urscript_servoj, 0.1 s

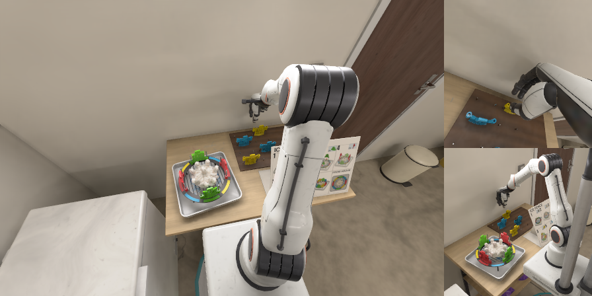R joints 19 24 102 18 18 -34, 714 -176 1007, 5 -1 -100, 98 -17 5, 21, tips 21 46 176, 34 88 178, 9 88 178, -14 58 94, -31 56 85. Torso joints 573. Base. Camera 17 142 1635, 62 -12 -77, -18 -98 0
servoj([0.3292, 0.4156, 1.7854, 0.3224, 0.3092, -0.5849])
rq_move(216)
set_thumb([0.021, 0.046, 0.176])
set_index([0.034, 0.088, 0.178])
set_middle([0.009, 0.088, 0.178])
set_ring([-0.014, 0.058, 0.094])
set_little([-0.031, 0.056, 0.085])
set_torso([0.573])
set_base([0.000, 0.000, 0.0000])

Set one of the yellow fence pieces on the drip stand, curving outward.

servoj([0.3956, 0.4923, 1.7177, 0.5792, 0.3603, -0.9633])
set_middle([0.009, 0.087, 0.178])
set_little([-0.030, 0.056, 0.085])
set_base([0.000, 0.000, 0.0002])
